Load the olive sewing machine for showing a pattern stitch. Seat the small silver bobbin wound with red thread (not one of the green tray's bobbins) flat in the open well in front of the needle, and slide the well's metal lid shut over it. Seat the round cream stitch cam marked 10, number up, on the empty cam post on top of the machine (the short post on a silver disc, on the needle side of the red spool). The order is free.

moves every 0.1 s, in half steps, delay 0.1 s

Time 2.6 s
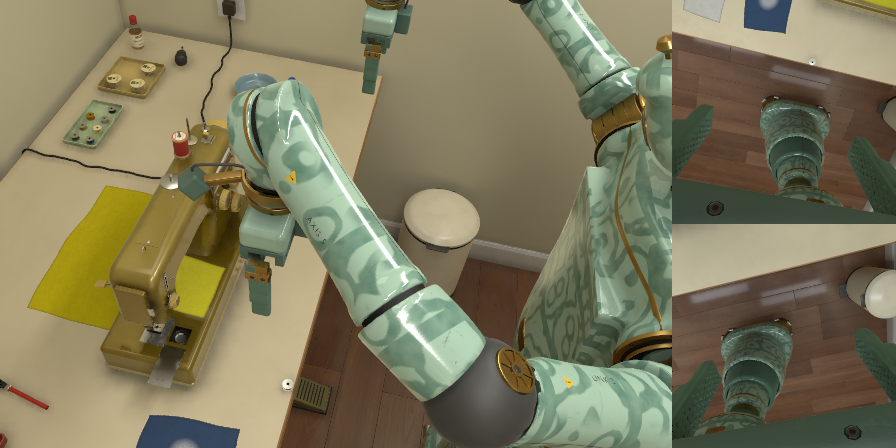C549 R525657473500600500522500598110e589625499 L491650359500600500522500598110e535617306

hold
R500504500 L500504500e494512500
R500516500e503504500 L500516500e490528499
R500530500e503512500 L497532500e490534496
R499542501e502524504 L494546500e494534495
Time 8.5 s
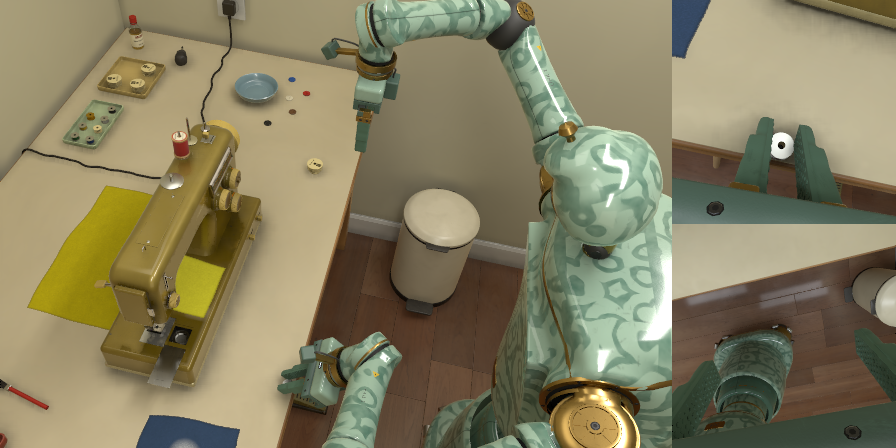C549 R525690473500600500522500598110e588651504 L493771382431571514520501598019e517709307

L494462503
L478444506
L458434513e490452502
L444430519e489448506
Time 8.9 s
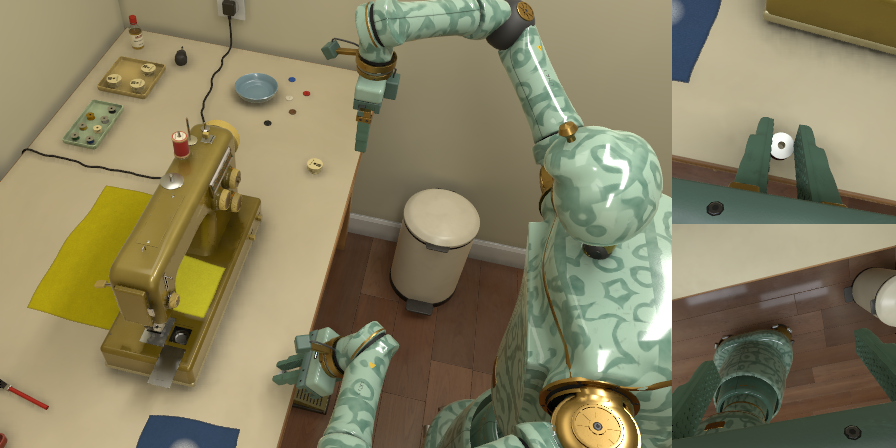C549 R525690473500600500522500598110e588651504 L488760383431571514520501598019e516702306

L434432523e490454510
L424444525e491466516
L416456525e494476521
L410472526e495488526
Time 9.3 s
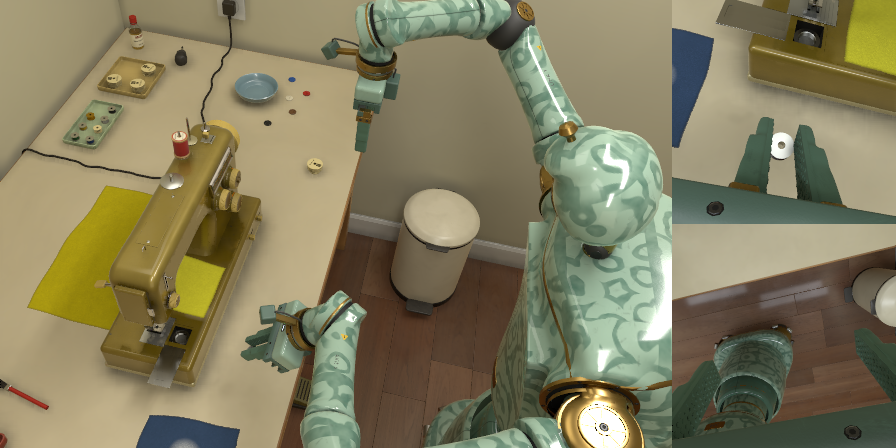C549 R525690473500600500522500598110e588651504 L474750388431571513520501598019e514695309

L407486526e495496534
L409498524e496504540
L414504521e499508542
L435504516e500508535
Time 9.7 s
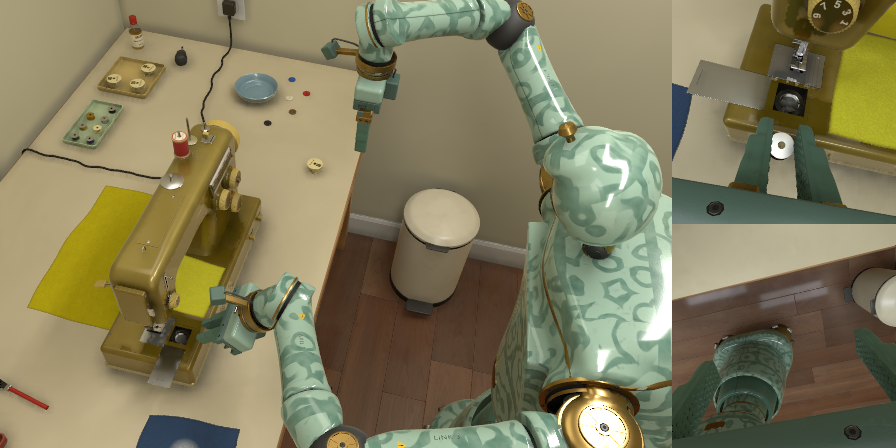C549 R525690473500600500522500598110e588651504 L454747394431571513520501598019e513694317

L457502511e501506528
L477502504
hold
hold
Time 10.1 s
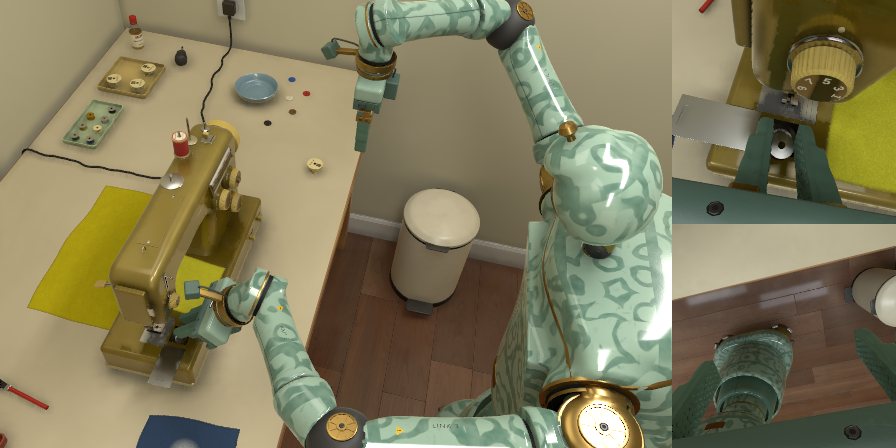C549 R525690473500600500522500598110e588651504 L445748396431571514520501598019e513695324

hold
L490512505
L480524509
L483528509
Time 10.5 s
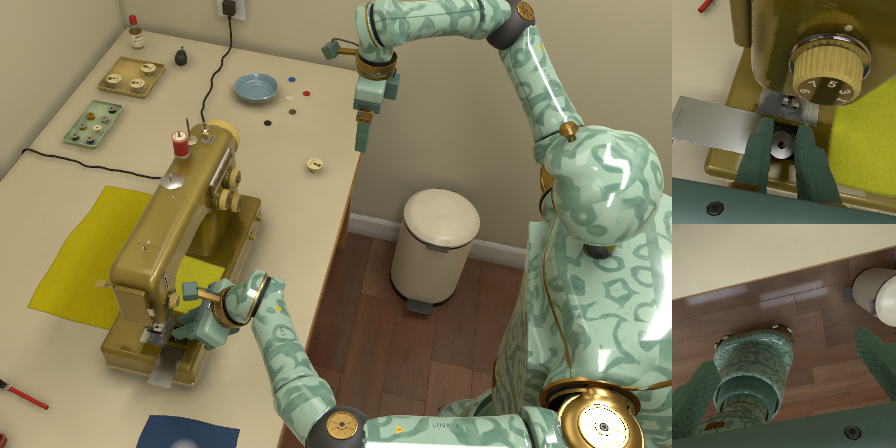C549 R525690473500600500522500598110e588651504 L443750397431571514520501598019e514697326

L490526505
L496518502
L500512500501500499510
L503506500501500499505
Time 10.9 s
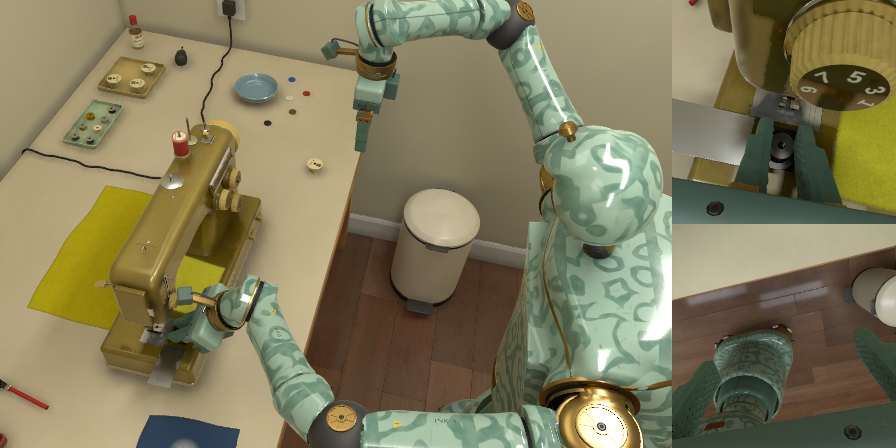C549 R525690473500600500522500598110e588651504 L442755398431571514520500598027e514699328

L503502500
hold
hold
hold
L501494484500500500495
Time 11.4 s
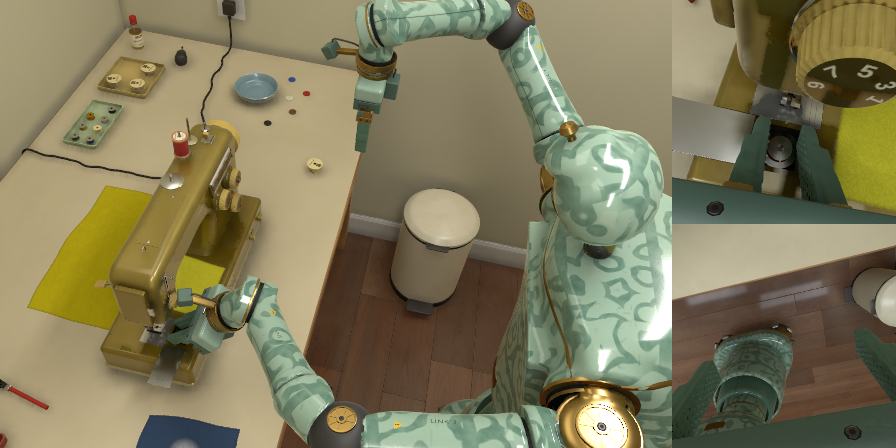C549 R525690473500600500522500598110e588651504 L442755398431571514520500598024e514699328

L498488468
L491486445503502500500
L486492427e502488431
L483496418504502498500e505490428
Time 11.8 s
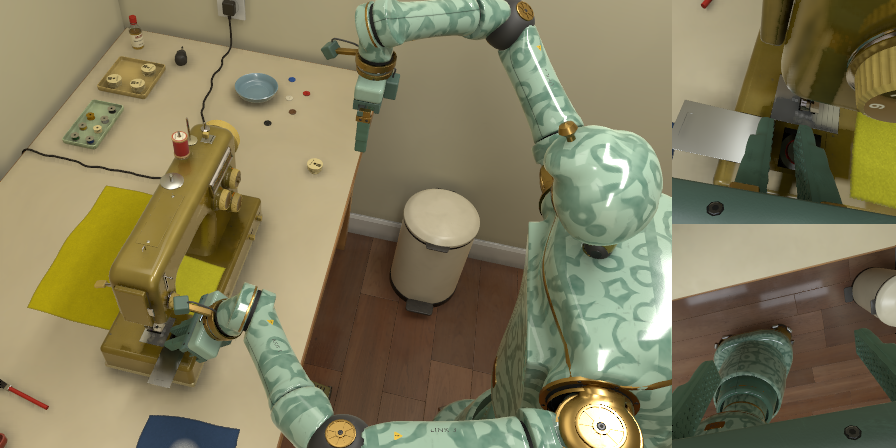C549 R525690473500600500522500598110e588651504 L440753389431571516521499598019e514698317

L483500421504502498500e509494432
L488506437
L491510456
L497512480
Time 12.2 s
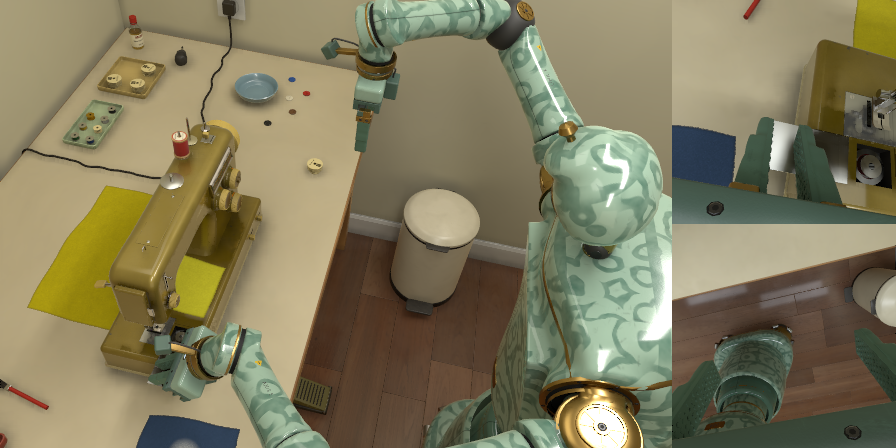C549 R525690472500600500522500598110e588651504 L437754374432571518522496598019e515698306

L500512494
L505510510
L505510521501500499500
L508510535
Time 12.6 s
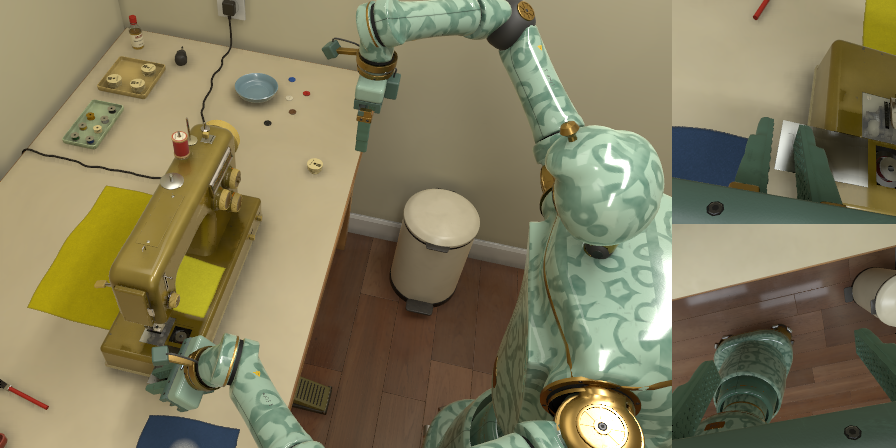C549 R526690473500600500522500598110e588651504 L437755374431570518522496598019e515698306

L511510546
L513510553
L513510551
L510510536e495498534
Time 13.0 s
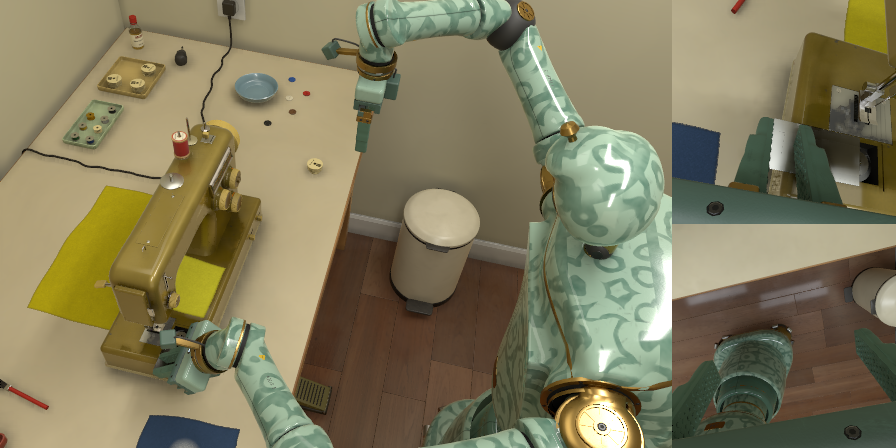C549 R525690473500600500522500598110e588651504 L439755383431570519522495598019e514700314

L506510522e496498521
hold
L505510510
hold
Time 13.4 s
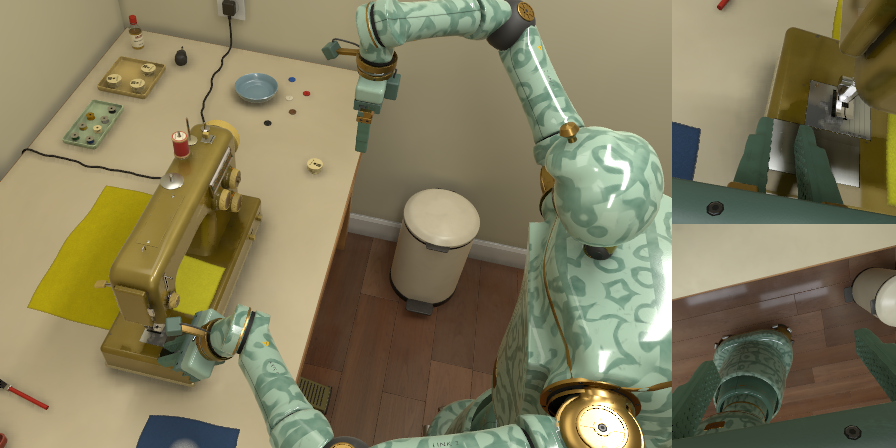C549 R525690472500600500522500598110e588651504 L440755386431570518521496598019e514699316

R500500500
R499502501500500500460 L506508508
R496516513500500506460 L504504504
R492534529502500510460 L506496500
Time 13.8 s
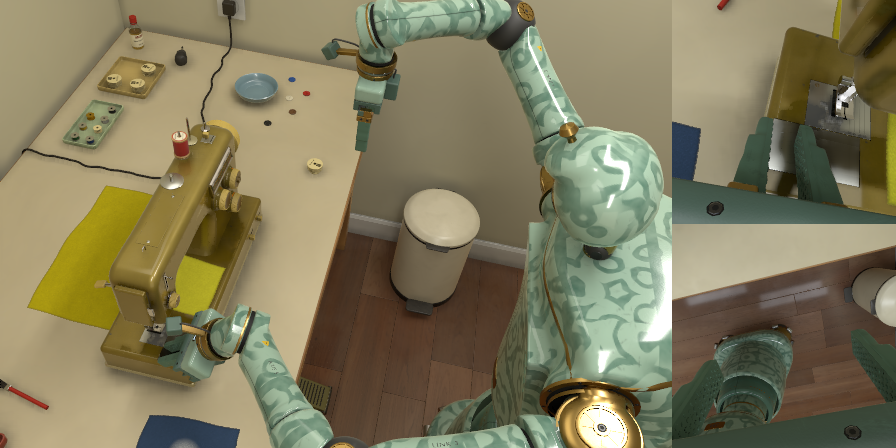C549 R525691473498600501522500598074e589652505 L440755386431570518521496598019e514699316

R487556546503500517486 L514484497
R483572556504500523500 L525468491500500500531
R484578561504498525500 L540458475
R482582563505498527500 L552452459497500500500
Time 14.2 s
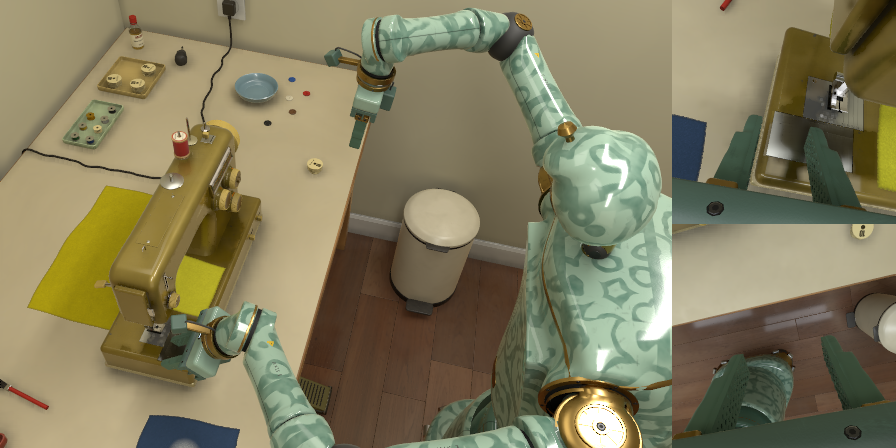C549 R522706485484599503522500598060e595665513 L445749384432571518522496598050e514696309

R481584564505500527500 L559452451494498500500e512464437
R481584564505500527500 L559454451494498500500
R480584566505500527500 L548464460
R480582566507500528500 L534474472497500500500
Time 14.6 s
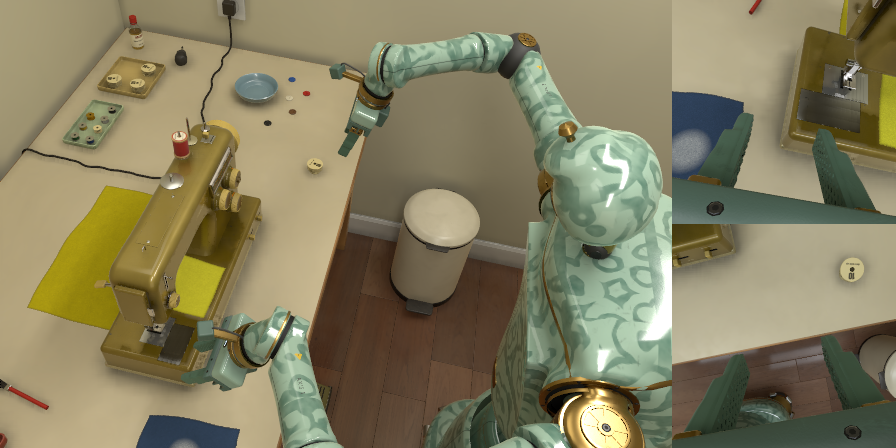C549 R518722497468594507521501598060e602676517 L456741374431571515521499598050e516691299

R480582566507500528500 L516486485
R482582566505500527500 L507496496
R482582566505500527500
R481582564505500527500
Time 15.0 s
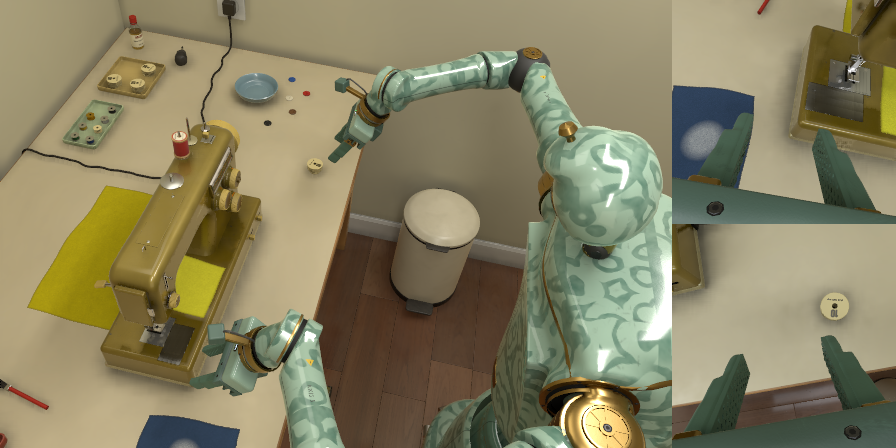C549 R513743514448585511521500598060e612687519 L459738372431571515521500598050e518689295

R482580563505500527500
R484576561504500525500
R487560549503500520500
R491544533503500514500e490506499
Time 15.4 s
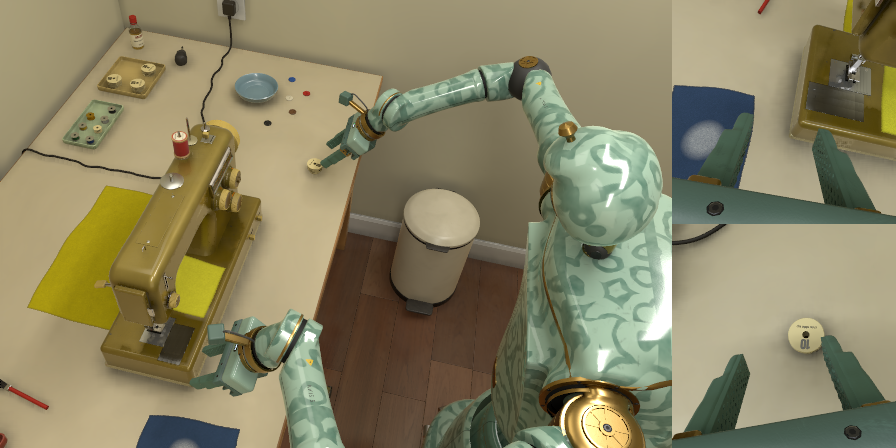C549 R510758526435575514521500598060e613691519 L459738372431571515521500598050e518689295

R495522517
R497504506502500504500
hold
hold
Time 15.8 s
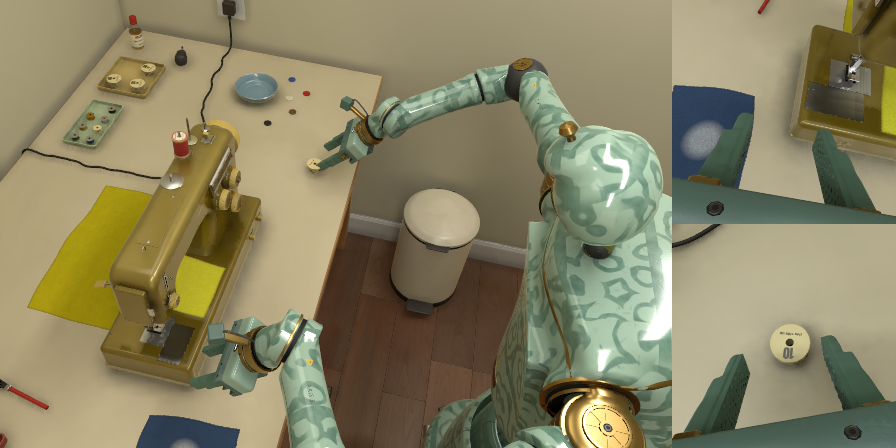C549 R509761528432572514521500598060e612691519 L459738372431571515521500598050e518689295

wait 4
R500498500
hold
hold
hold
R492512503
R480526506
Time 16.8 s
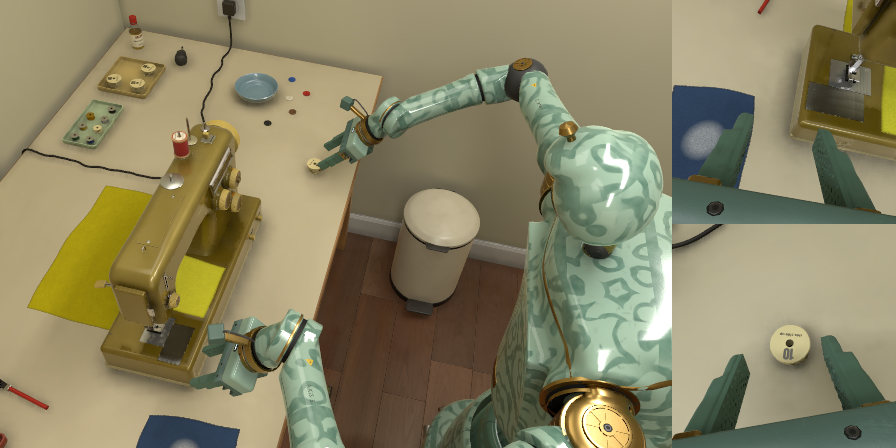C549 R509762529432572514521500598060e611692519 L459738372431571515521500598050e518689295

R476534508
R478534509
R483524506
R492516503
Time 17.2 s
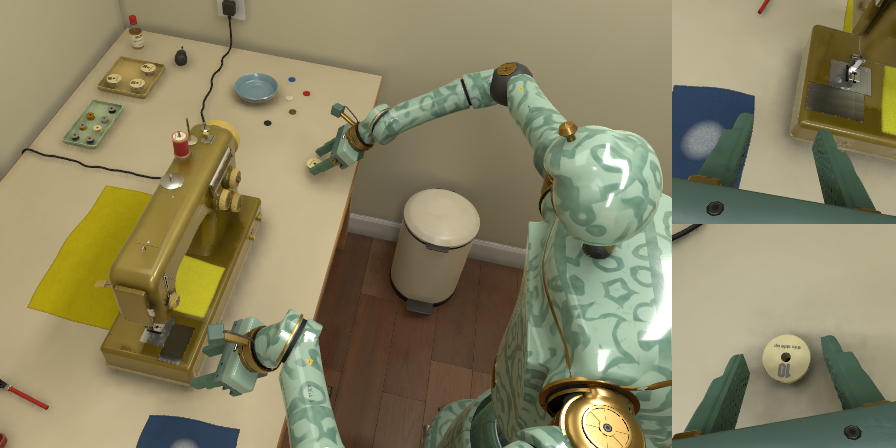C549 R504769530432572514521500598060e604694518 L459738372431571515521500598050e518689295

hold
R500502500
hold
R500498500500500500460
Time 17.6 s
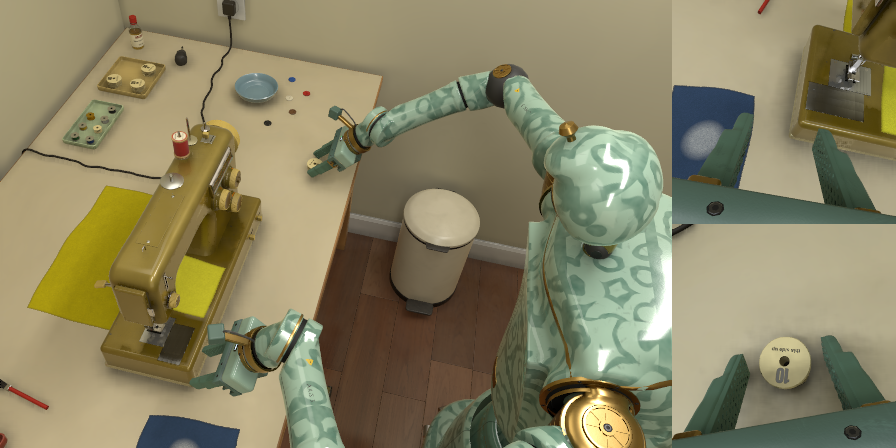C549 R503770531432572514521500598060e603695517 L459738372431571515521500598050e518689295

R500498500500500500460
R501498499500500500461
hold
hold
hold
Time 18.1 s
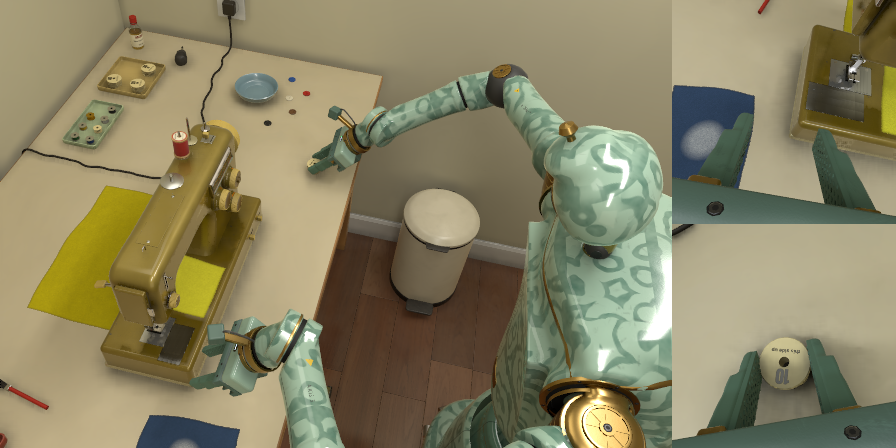C549 R503770530432572514521500598037e603695517 L459738372431571515521500598050e518689295

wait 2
R500480500
R498458496
R494434480
R487420464
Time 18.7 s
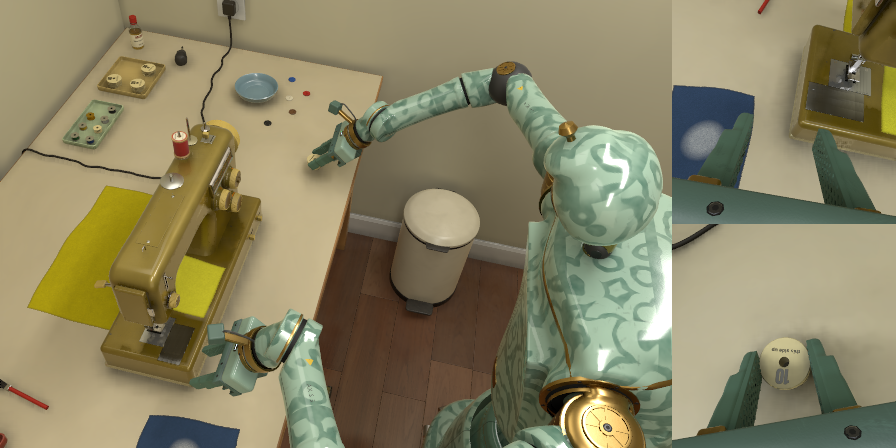C549 R502762529432572514521500598037e605692518 L459738372431571515521500598050e518689295

R478418447
R474422434
R472422430e479474496
R474422432
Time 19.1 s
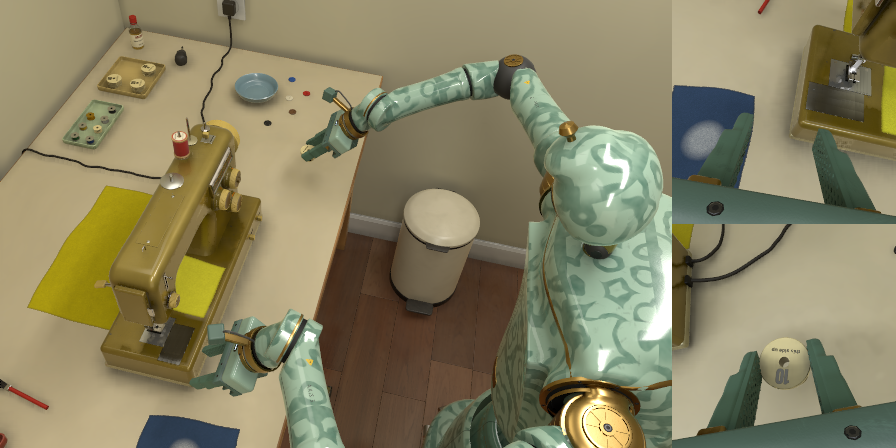C549 R497745516432572515521500598037e604688518 L459738372431571515521500598050e518689295

R474424432
R472424430
R474424432
R475424433
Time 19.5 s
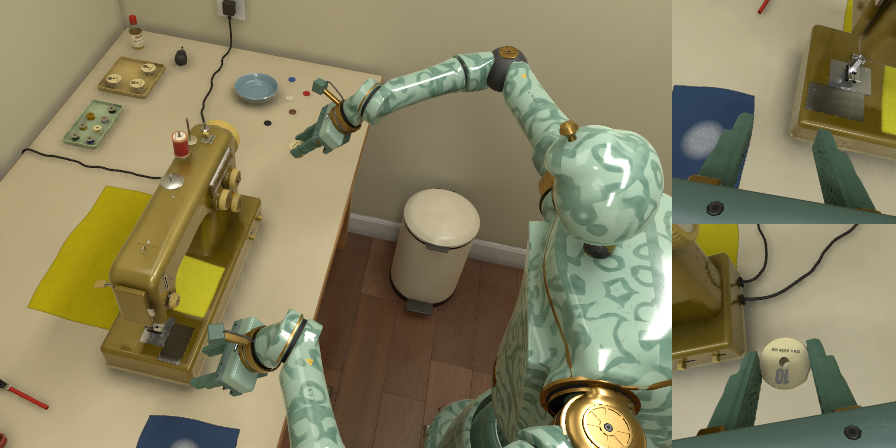C549 R491729501432572514521500598037e596682516 L459738372431571515521500598050e518689295

R474422432
R472422430e453456478
R472424430
R474424432
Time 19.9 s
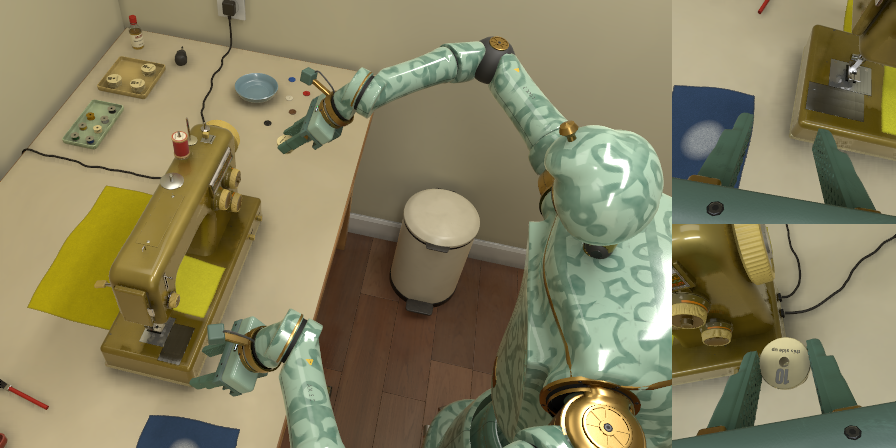C549 R485712486432572514521500598037e586674511 L459738372431571515521500598050e518689295

R471424432
R468428432
R458436431
R447448428
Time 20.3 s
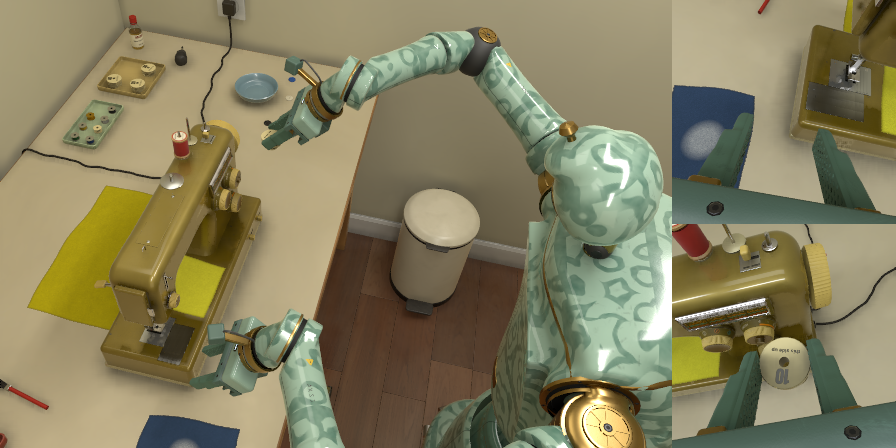C549 R478698473432572514521500598037e578667505 L459738372431571515521500598050e518689295

R431462430e430470429
R421476435e430480423
R416490441
R413498443
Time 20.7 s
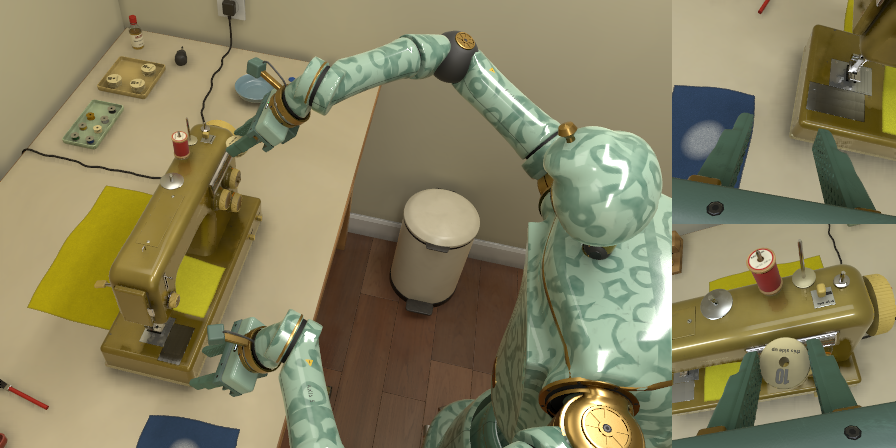C549 R460691457433572514521500598037e559661486 L459738372431571515521500598050e518689295

R413502446
R416504452
R434502463
R455502475
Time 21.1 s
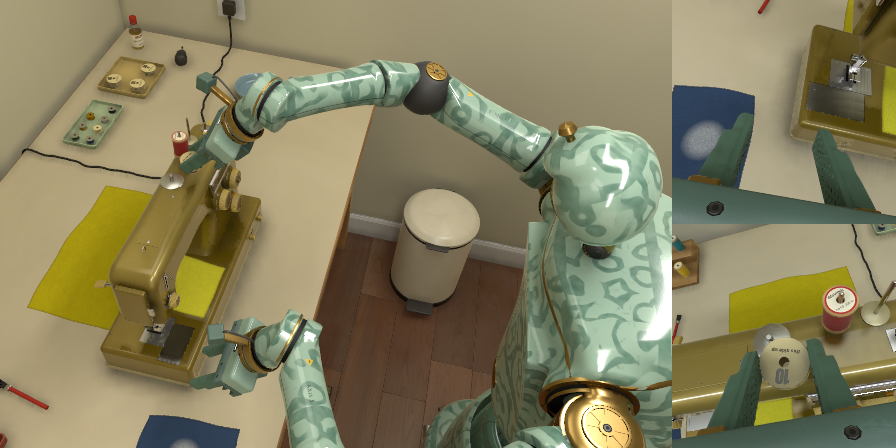C549 R443692447433573514521500598037e546665465 L459738372431571515521500598050e518689295

R478500488
hold
R500498503
hold
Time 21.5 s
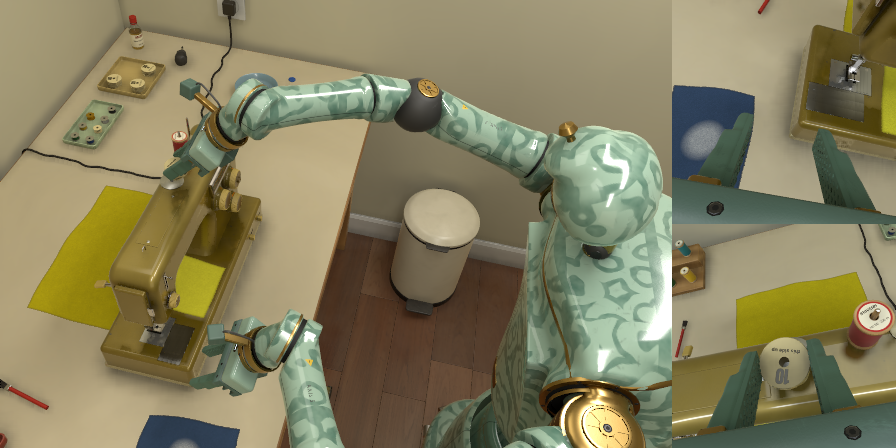C549 R440692445432572514521500598037e545666461 L459738372431571515521500598050e518689295

R500498503
R492500506
R485504510
R488510507
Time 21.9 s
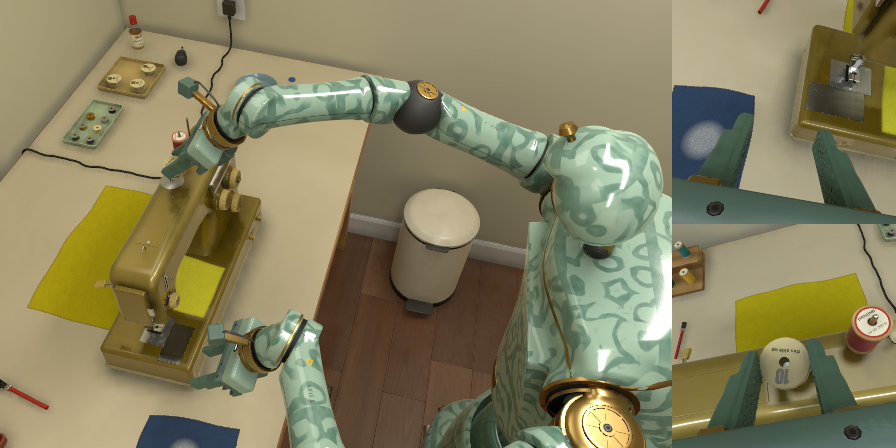C549 R439692446432572514521500598037e544666460 L459738372431571515521500598050e518689295

R493512504
R500512503
R501512501
R499508499
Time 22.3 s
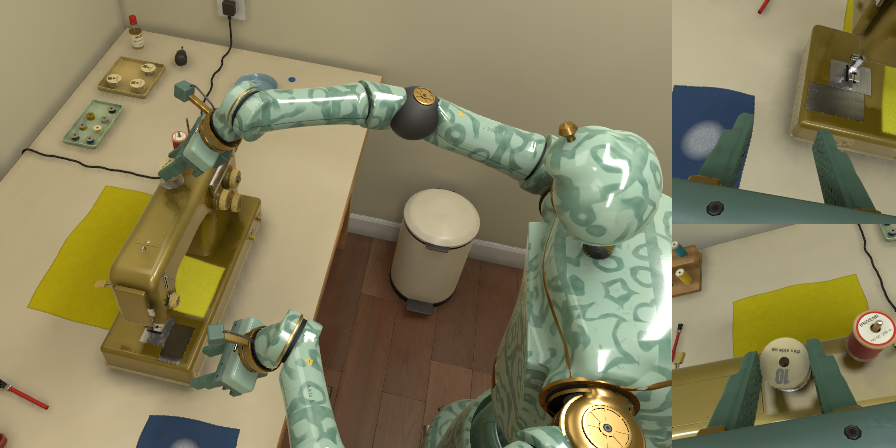C549 R437696447432572514521500598037e543668458 L459738372431571515521500598050e518689295

R497502497
R497502500
R497504503
R500504503
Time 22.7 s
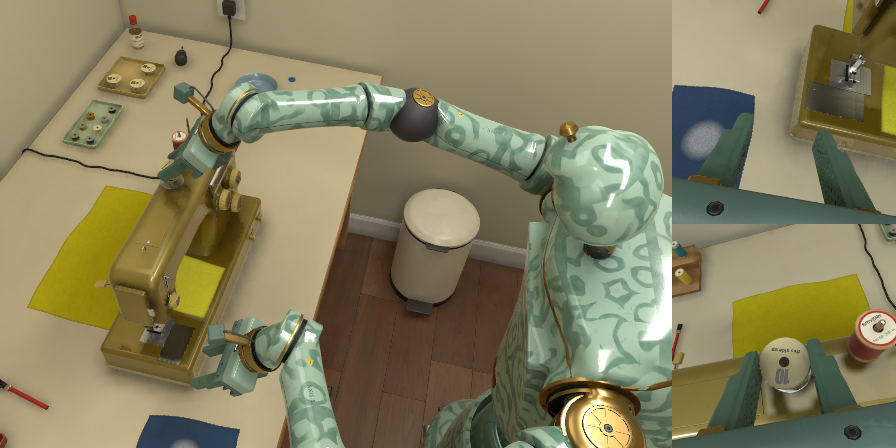C549 R437696447432572514521500598037e543669458 L459738372431571515521500598050e518689295

R503506500
hold
hold
hold
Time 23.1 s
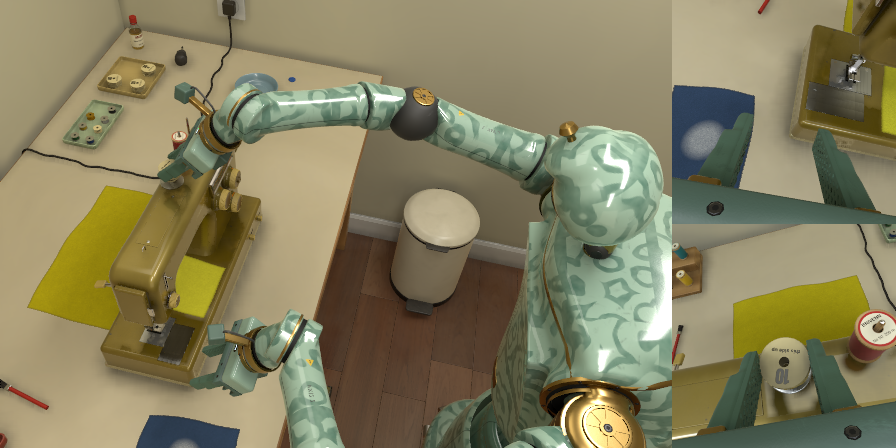C549 R437696447431571514521500598037e543669458 L459738372431571515521500598050e518689295

R499504499
R497502497
R498502496
R504502496
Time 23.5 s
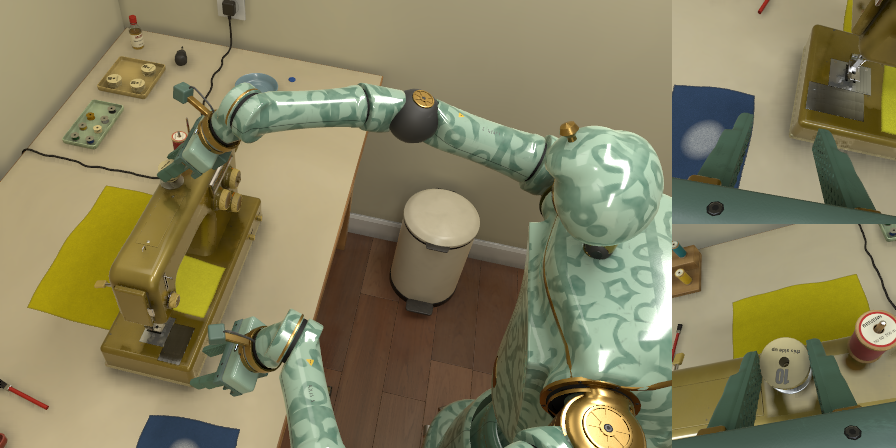C549 R437696447432572514521500598037e543669457 L459738372431571515521500598050e518689295

R506502497
R506498503
R503496503
R502496504
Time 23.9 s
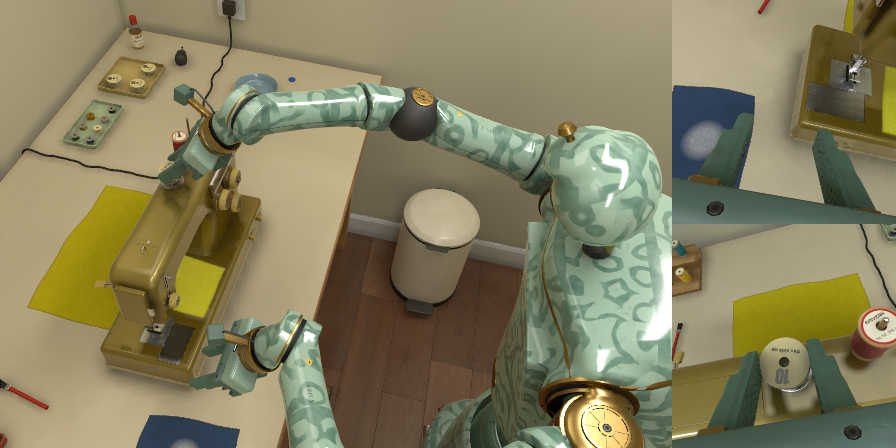C549 R437696447432572514521500598037e543669458 L458738372431571515521500598050e518689295

R499496501
R497498500
R500500500
R503504500
